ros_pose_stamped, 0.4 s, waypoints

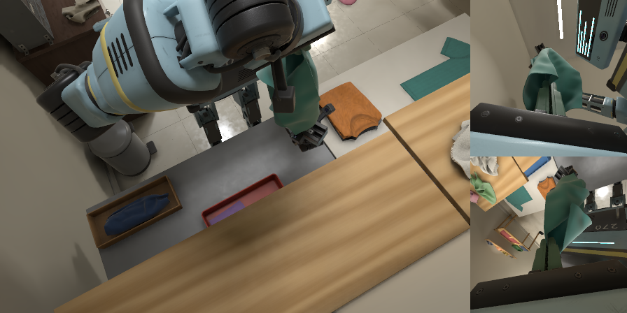R 363 -10 692, -25 58 -78, -31 -81 -50, 2. L 362 31 447, 0 -32 95, -92 -37 -13, 2. Base. Camera 610 -234 1045, -35 13 -93, 47 88 -6
right_pose: {position: {x: 0.3625, y: -0.0102, z: 0.6917}, orientation: {x: -0.936, y: 0.112, z: 0.170, w: 0.287}}
right_gripper: {position: 0.0020}
left_pose: {position: {x: 0.3620, y: 0.0311, z: 0.4466}, orientation: {x: 0.087, y: -0.136, z: 0.824, w: 0.542}}
left_gripper: {position: 0.0019}
base: {forward: 0.0000, left: 0.0000, turn_left: 0.000}

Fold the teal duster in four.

right_pose: {position: {x: 0.3598, y: -0.0184, z: 0.6888}, orientation: {x: -0.938, y: 0.120, z: 0.150, w: 0.288}}
right_gripper: {position: 0.0021}
left_pose: {position: {x: 0.3600, y: 0.0334, z: 0.4467}, orientation: {x: 0.098, y: -0.141, z: 0.800, w: 0.575}}
left_gripper: {position: 0.0027}
base: {forward: -0.0004, left: 0.0000, turn_left: 0.000}
